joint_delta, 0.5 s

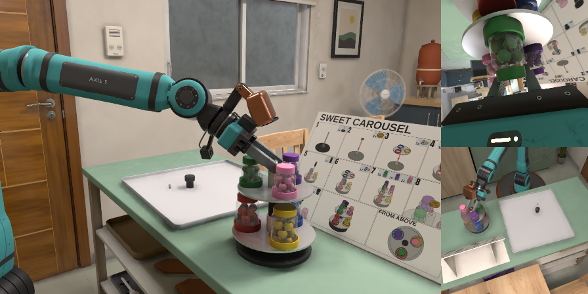R joints 29 -4 104 -13 26 15, 688 -377 194, 66 -48 -58, 59 81 0, 37. Camera 328 -1010 400, 34 91 -23, 94 -35 0

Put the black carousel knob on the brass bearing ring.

R498497483522528470500
